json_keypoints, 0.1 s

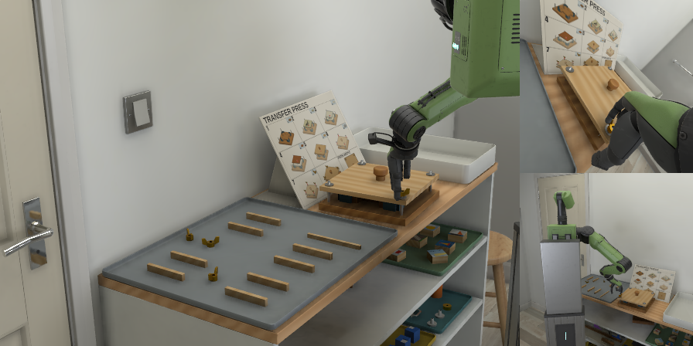R 134 -402 103, 0 3 -100, -17 -99 -3, 39, tips 15 8 125, 16 80 125, 6 44 74, -10 41 66. Base. Camera 631 1408 766, -8 -95 -31, -100 9 -2
{"arm": {"points": [133.8, -406.0, 223.2, 138.7, -373.4, 104.1, 128.6, -431.5, 102.4], "thumb": [14.8, 7.9, 124.8], "index": [16.0, 80.1, 125.2], "middle": [6.4, 43.6, 74.2], "ring": [-9.8, 40.5, 65.8]}, "base": [0.0, 0.0, 0.000]}

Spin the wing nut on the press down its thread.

{"arm": {"points": [124.8, -411.5, 222.0, 126.0, -379.5, 102.3, 115.1, -439.8, 101.8], "thumb": [14.8, 8.4, 124.7], "index": [16.0, 86.1, 125.2], "middle": [6.5, 43.1, 73.6], "ring": [-9.8, 40.3, 65.4]}}
